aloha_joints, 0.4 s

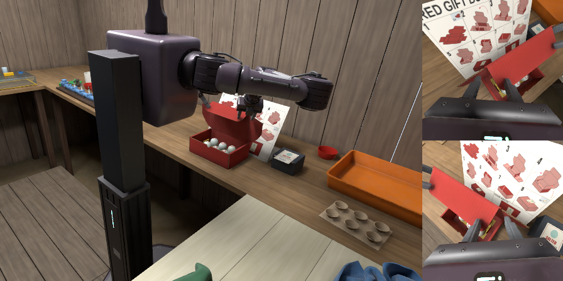R joints 80 58 -88 121 -51 -18 106, 492 -96 239, 42 41 -81, 64 -76 -5, 53. L joints 75 67 -83 123 -51 -15 100, 489 144 240, 43 -40 -81, -63 -78 5, 53. Torso joints 818. Base. Camera -549 -747 698, 70 57 -44, 65 -75 6
[1.315, 1.166, -1.454, 2.149, -0.893, -0.259, 1.750, 0.48, 1.397, 1.014, -1.542, 2.117, -0.896, -0.308, 1.842, 0.49, 0.818, 0.000, 0.000, 0.000]

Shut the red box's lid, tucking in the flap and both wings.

[1.413, 1.145, -1.571, 2.213, -0.862, -0.501, 1.657, 0.82, 1.463, 0.979, -1.623, 2.174, -0.898, -0.563, 1.760, 0.86, 0.818, 0.000, 0.000, 0.000]
